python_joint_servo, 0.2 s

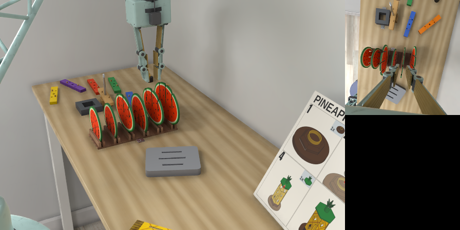R joints 39 56 71 -1 53 -38, 773 -606 200, -2 1 -100, -1 -100 -1, 26. Torso joints 243. Base. Camera -503 -76 737, 81 -38 -45, -44 -90 -2
arm.servo_j([0.682, 0.986, 1.248, -0.011, 0.927, -0.668])
arm.gripper.move(0.026)
torso.move(0.243)
base.move(0.000, 0.000, 0.000)

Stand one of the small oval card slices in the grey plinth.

arm.servo_j([0.685, 0.986, 1.267, -0.002, 0.888, -0.676])
